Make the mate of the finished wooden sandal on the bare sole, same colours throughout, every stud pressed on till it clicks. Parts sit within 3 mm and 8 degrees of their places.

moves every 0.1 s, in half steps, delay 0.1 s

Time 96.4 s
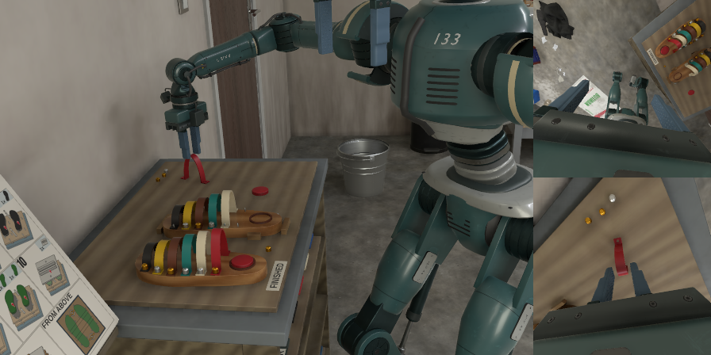C522 R445631616500600499557501582030e513561648 L529543461501600500451501587110e598502435

hold
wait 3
R498498499
hold
hold
hold
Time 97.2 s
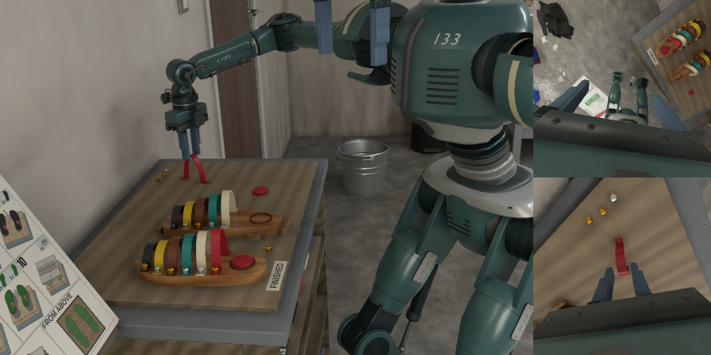C522 R445630616499600498557502582030e513561648 L529543461501600500451501587110e598502435

R500500500500500500483
hold
hold
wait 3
R504496493500502500495
R510488480500508500500
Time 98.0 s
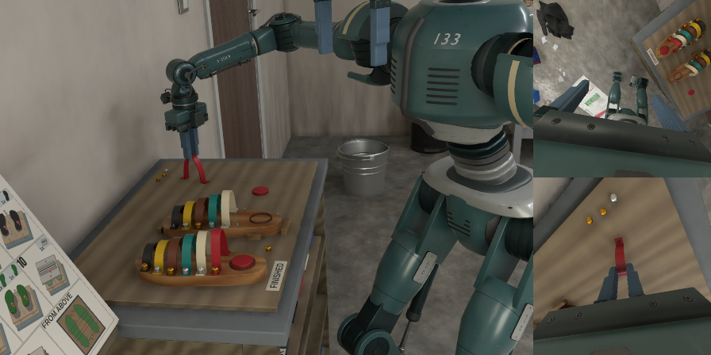C522 R445630616499600498557502582017e513561648 L529543461501600500451501587110e598502435

R517476463502518501500
R527466444503526499500
R533460431501532498500
R534458425500534500500
R535458420500536500500
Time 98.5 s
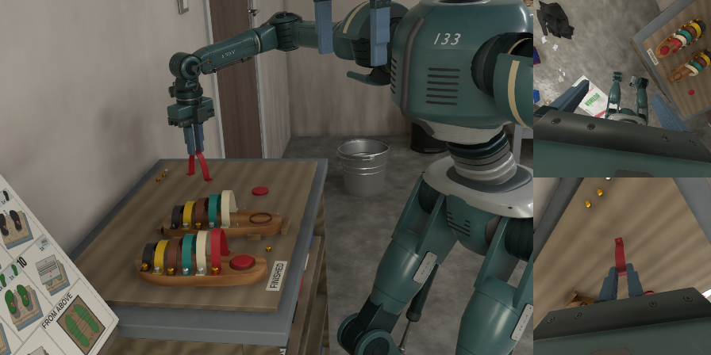C522 R452622602499600499573501568017e512561648 L529543461501600500451501587110e598502435

R535458420500536500500
R536460421498538499500
R536462421498536499500
R535462420500536500500e466494471 Le500502500
R535464420500536500500
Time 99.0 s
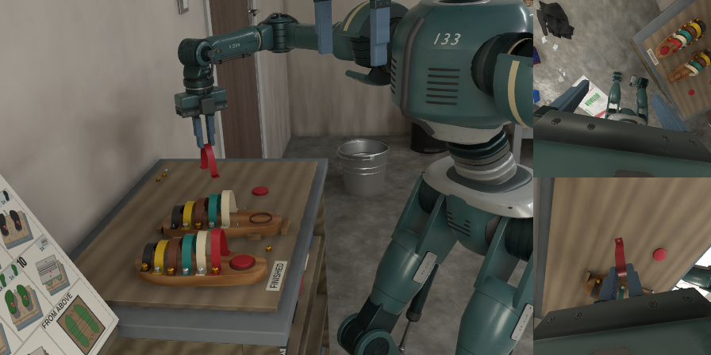C522 R461612583499600499590501544017e507561644 L529543461501600500451501587110e598502435

R536464418500538500500
R537468419500538500500
R537472419498536499500
R536478418498536499500
R534490422500536500500e462490445 Le500502500
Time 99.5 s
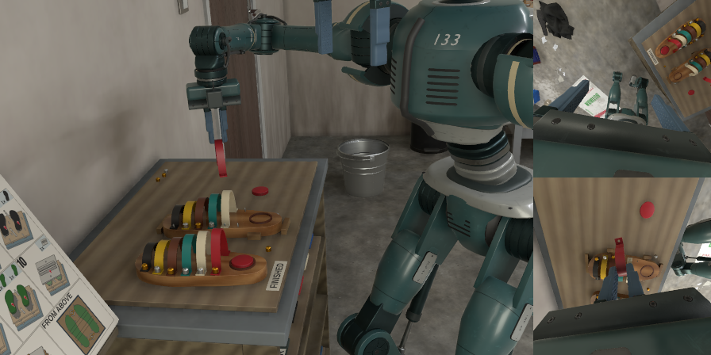C522 R472603560500600499600500509017e494560630 L529543461501600500451501587110e598502435

R533504426500534500500
R528526437497528501500
R522554455498520499500
R513568473498512499500
R506568487500506500500
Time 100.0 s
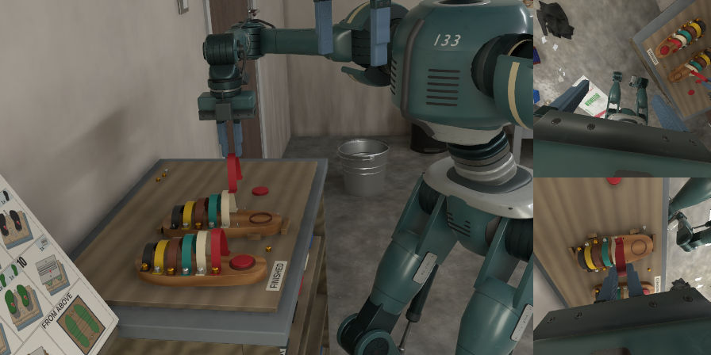C522 R479610544501600499599499484017e488562619 L529543461501600500451501587110e598502435

R505556496
R504538498
R503520499
R500508500
hold
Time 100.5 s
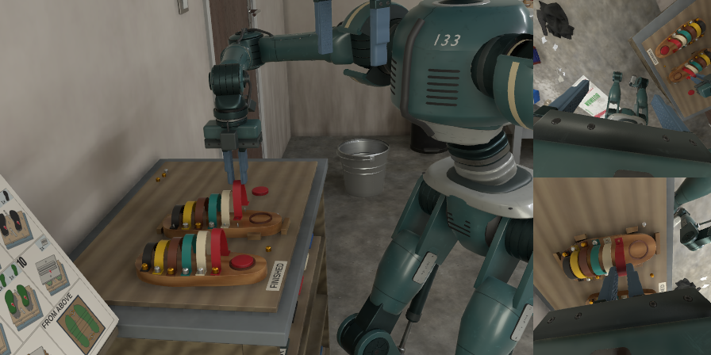C522 R480620543501600499598499483017e488565618 L529543461501600500451501587110e598502435

hold
hold
R500502500499500502500
R500506500
R500508500
R500508500
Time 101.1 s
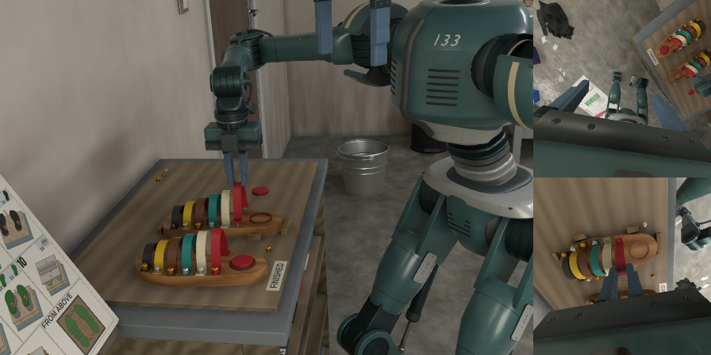C522 R480621543500600499598500483017e488566619 L529543461501600500451501587110e598502435

R500510500
R500510500
R500510500
R500510500
R500508500
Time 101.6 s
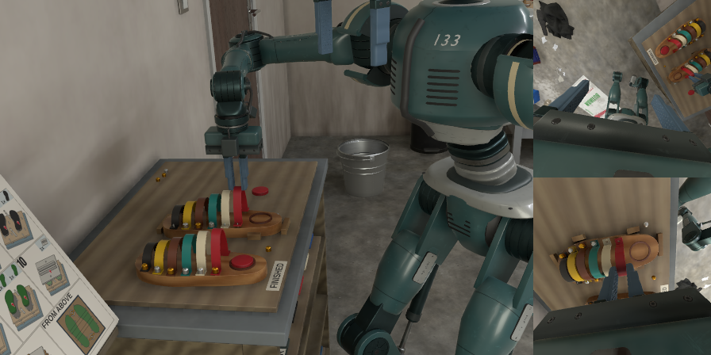C522 R480624543500600499598500482017e488567619 L529543461501600500451501587110e598502435

hold
hold
R500500500500502500510
R500500500500502500507
hold
hold
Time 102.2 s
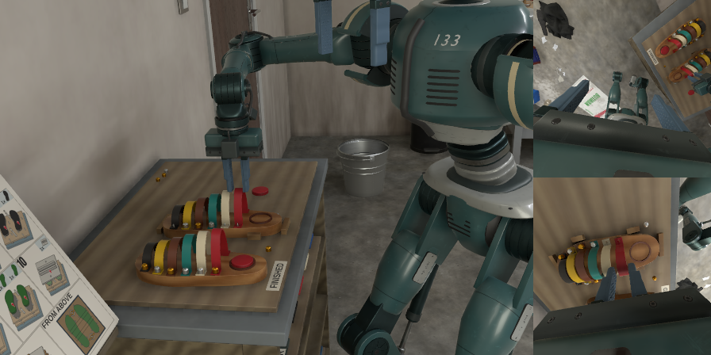C522 R480625543500600499598500482024e488567619 L529543461501600500451501587110e598502435

R502496501
R501484506
R501474513
R506478535
R511490557500500500529
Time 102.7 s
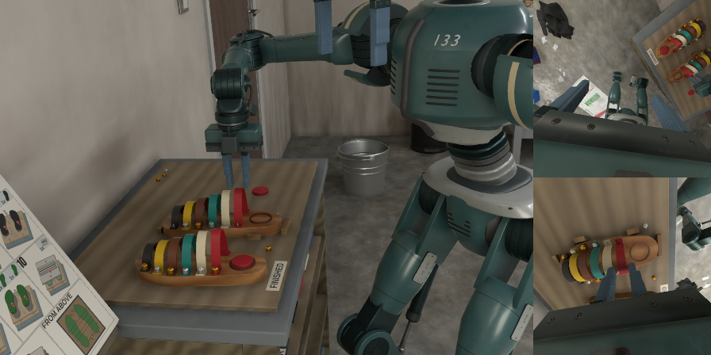C522 R480622544500600499598500482024e489566620 L529543461501600500451501587110e598502435

R517510577
R518528590
R520542594
R520546591
R518550590
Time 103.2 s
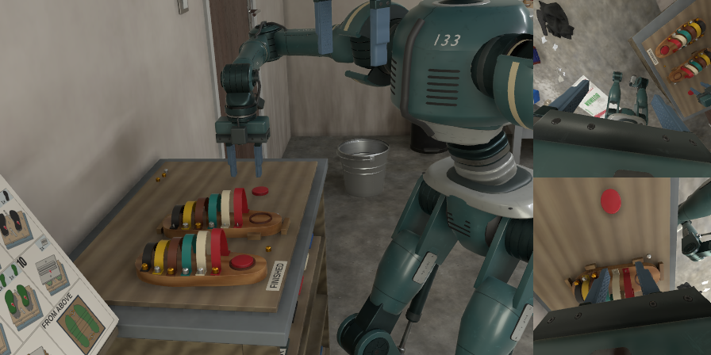C522 R484626564499600498598500482050e502564638 L529543461501600500451501587110e598502435

R518552587501498498500
R516550579
R514548566
R510542544
R504536524
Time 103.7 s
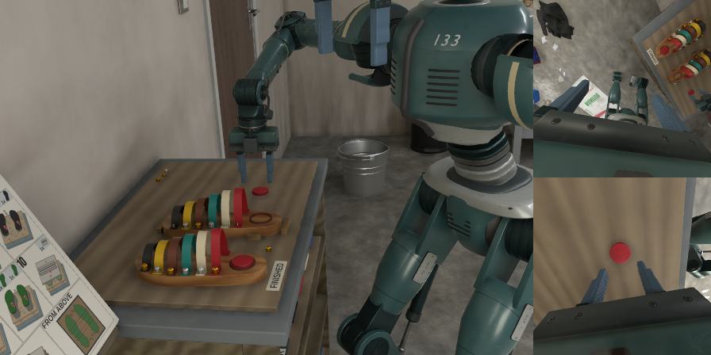C522 R489639585500600498598500482053e519560652 L529543461501600500451501587110e598502435

R501530510
R501522503
R500514500
hold
hold
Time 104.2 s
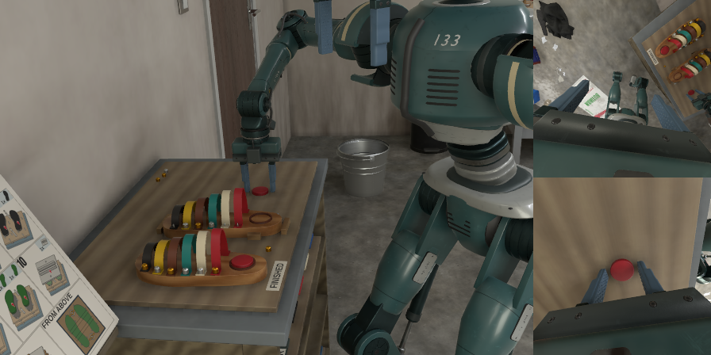C522 R489646589500600499598500482053e519560652 L529543461501600500451501587110e598502435

hold
R500498500500500500484
hold
hold
hold
hold
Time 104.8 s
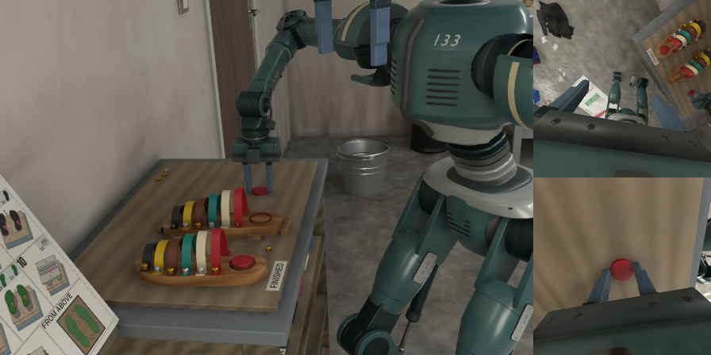C522 R489646589500600499598500482039e519560652 L529543461501600500451501587110e598502435

hold
R500492493500504500497
R501478484500510500500
R500464467500518500500
R500454452500528500500
R500448441500536500500
R499446435500538500500
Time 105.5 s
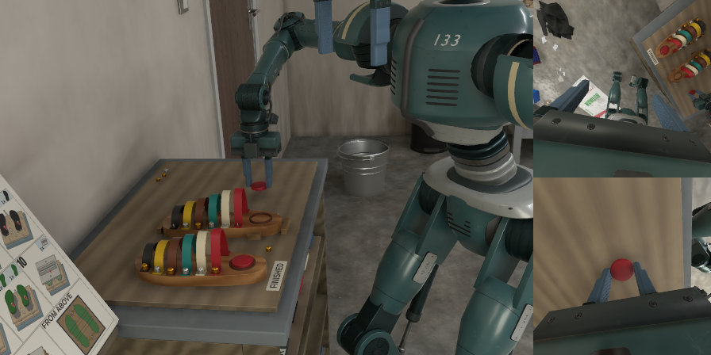C522 R489639582500600498595499470039e516561650 L529543461501600500451501587110e598502435

R500448433500538500500
R500452433500538500500e446504458
R500454433500538500500
R500458433500538500500
R502464435500538500500
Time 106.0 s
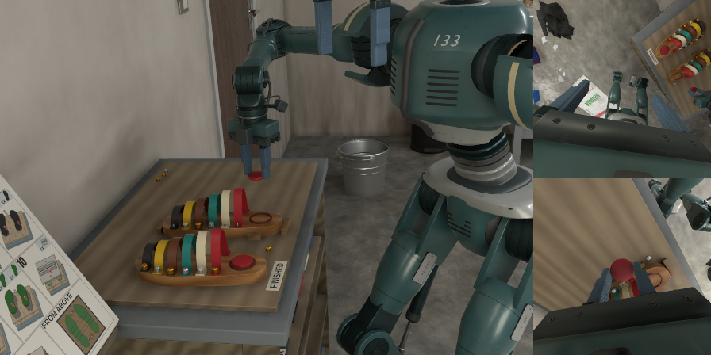C522 R490624563500600499577499436039e500564637 L529543461501600500451501587110e598502435

R502468435499538502500
R502478435499538502500
R502492435500538500500
R501518443498532499500
R501550458498524499500
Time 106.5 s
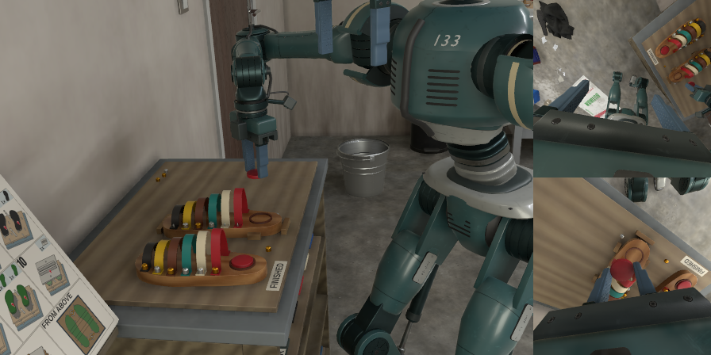C522 R490619548500600499553499415039e491564624 L529543461501600500451501587110e598502435

R502570475500516500500
R500576488500508500500
R502562497
R503542499
R503522499
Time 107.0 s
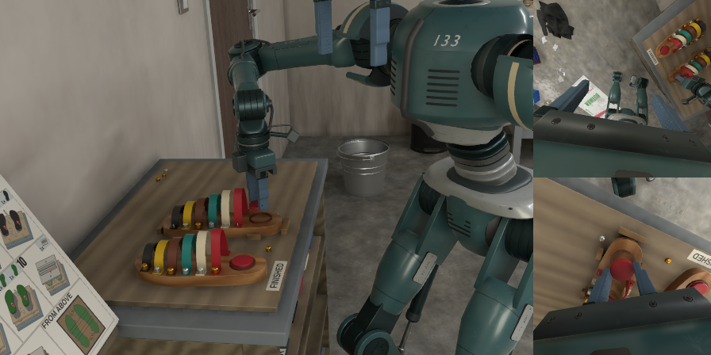C522 R490634541501600499542499409039e488572617 L529543461501600500451501587110e598502435

R500508500
hold
hold
R500504500
R503508499
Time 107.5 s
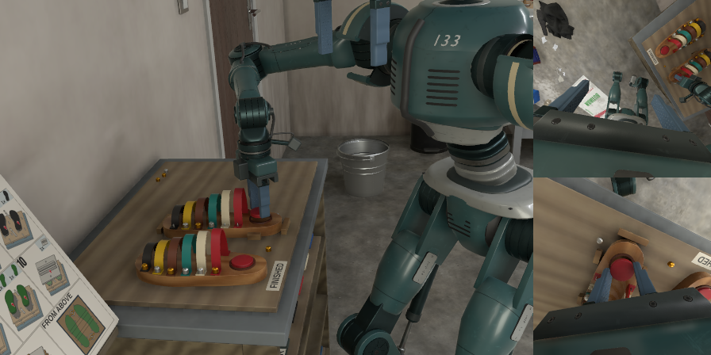C522 R491638541500600498542498409039e488573617 L529543461501600500451501587110e598502435

R503510499
R500508500e498496499
R498508499
R498508499
hold
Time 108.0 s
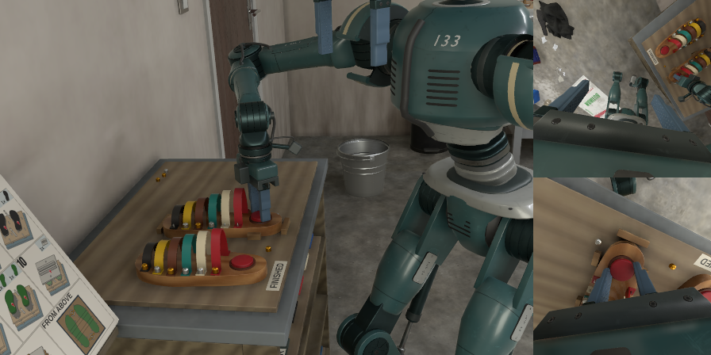C522 R491640541500600499542498409039e488573616 L529543461501600500451501587110e598502435

hold
hold
R502500501500500500508
hold
R500500500
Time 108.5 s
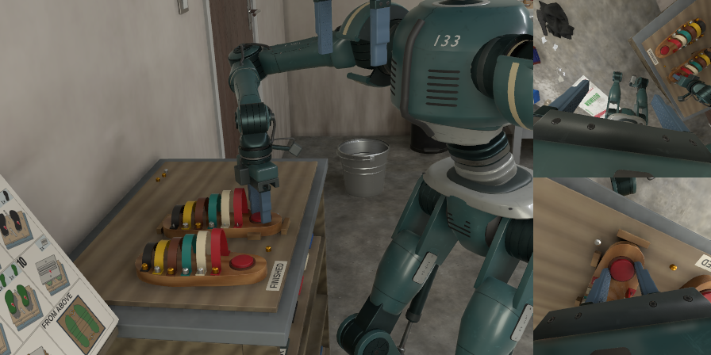C522 R491640541500600498542498409047e488573616 L529543461501600500451501587110e598502435

hold
R500488500
R499468502
R495442504
R490416508500498500500
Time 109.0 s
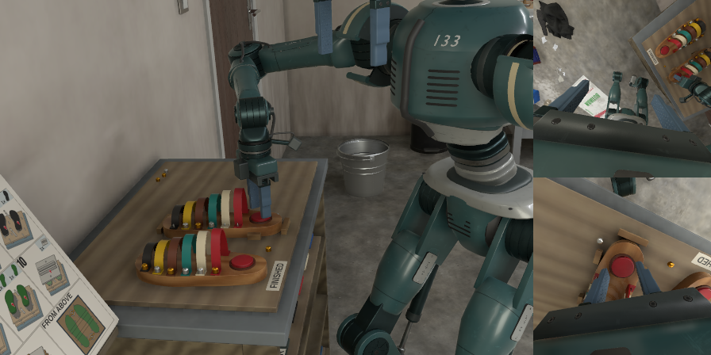C522 R491636541500600499542499409047e488572617 L529543461501600500451501587110e598502435

R482406521500494500475
R470418540500488500500
R457442560501480498500
R443468578503476499500
R435490587503474499500
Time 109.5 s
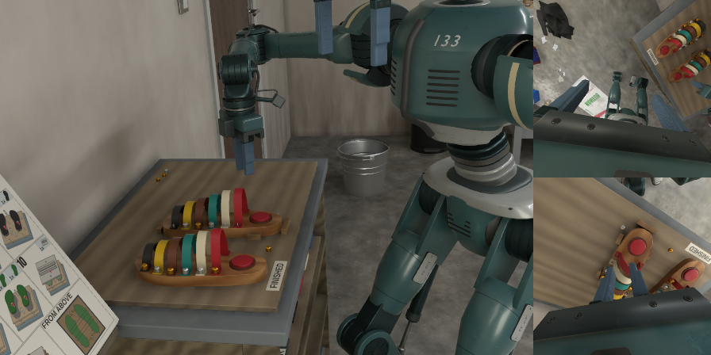C522 R481616554500600499554499416022e494563629 L529543461501600500451501587110e598502435

R434504591500472500500
R434514591500472500500
R435520589500472500500
R435524587500472500500
R435528587502472501500
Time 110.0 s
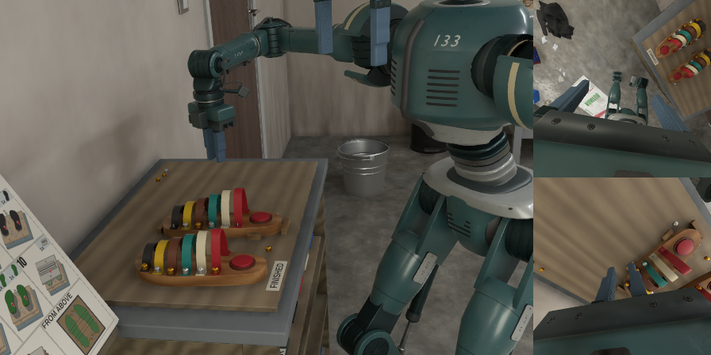C522 R465619575500600498571499430022e503563640 L529543461501600500451501587110e598502435

R435530587502472501500
R436530585500472500500
R436532585500472500500
R437534583502472501500
R438536581502472501500e492500495
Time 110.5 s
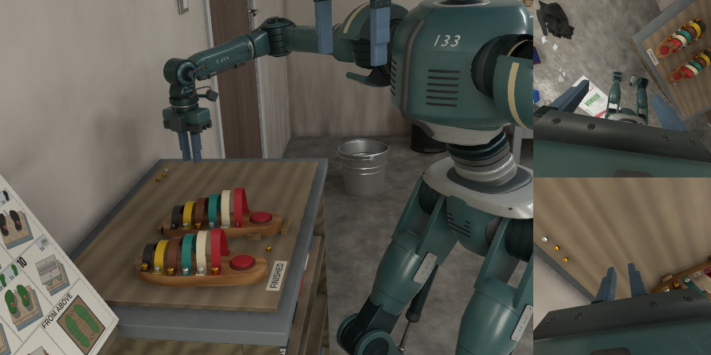C522 R447627598500600499587499450022e507563644 L529543461501600500451501587110e598502435

R438536581500472500500e486500489
R436536580499474502500
R436538580499474502500
R442538575500474500500
R453536562500478500500
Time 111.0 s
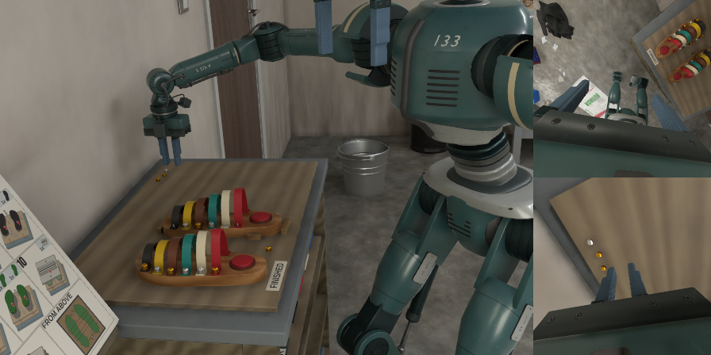C522 R430637620500600499596500472022e503565639 L529543461501600500451501587110e598502435

R466532542499484502500
R478528524501490503500
R487526509
R494526501
R498520499
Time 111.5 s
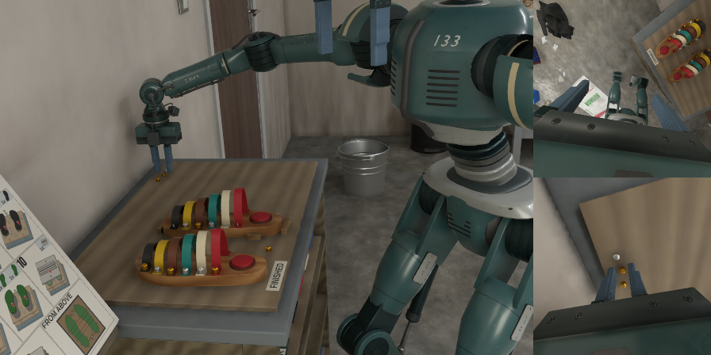C522 R423645628499600499598501482022e496570632 L529543461501600500451501587110e598502435

hold
hold
hold
R500500500500500500478
hold
hold
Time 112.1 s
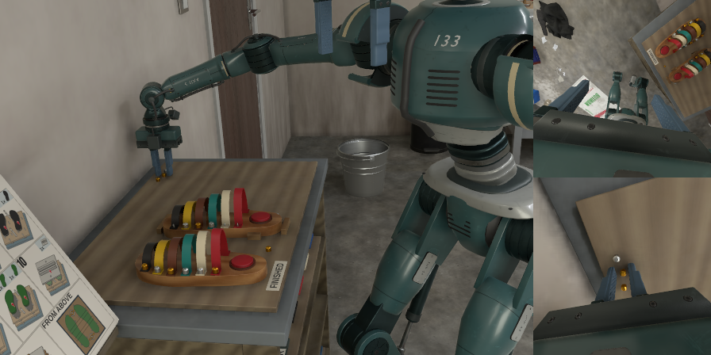C522 R423647628499600499598501482019e496570631 L529543461501600500451501587110e598502435

hold
hold
hold
R502490497
R509474489
R523462472
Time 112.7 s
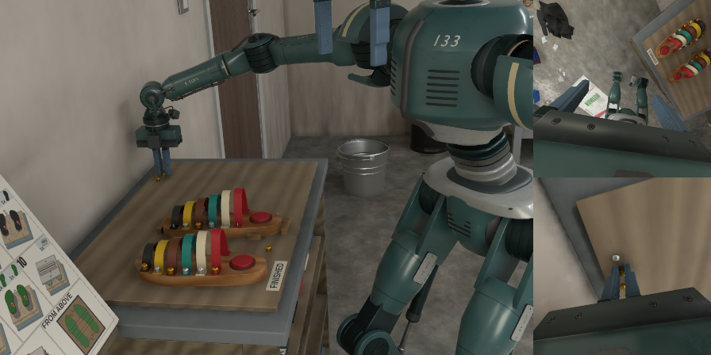C522 R423645627499600499598501482010e497570632 L529543461501600500451501587110e598502435

R541460448
R555464426
R566474416
R567482415
R567488415
